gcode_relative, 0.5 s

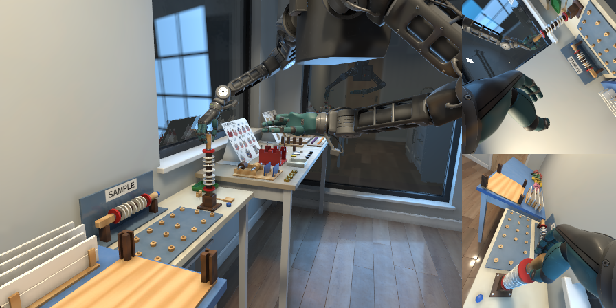R 349 -436 317, 0 -1 -100, 77 64 0, 34, tips 14 22 124, 23 72 125, 6 71 125, -10 40 66. L 188 42 430, 97 23 -2, -23 97 -1, 45, tips 15 -17 124, 24 -77 126, 7 -77 125, -10 -40 66. Base. Camera 414 939 557, -12 -97 -22, -99 12 0

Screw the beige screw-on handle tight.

T1 G91 G1 X3.8 Y-2.2 Z-0.2 A0.0 B0.0 C0.0 S6.8
T1 M100 (thumb) 1.7 21.9 -5.2
T1 M100 (index) -0.6 -11.4 -1.4
T1 M100 (middle) 0.1 -12.3 -3.0
T1 M100 (ring) 0.0 0.0 -2.1
T2 G91 G1 X0.0 Y0.0 Z0.0 A0.0 B0.0 C0.0 S45.2
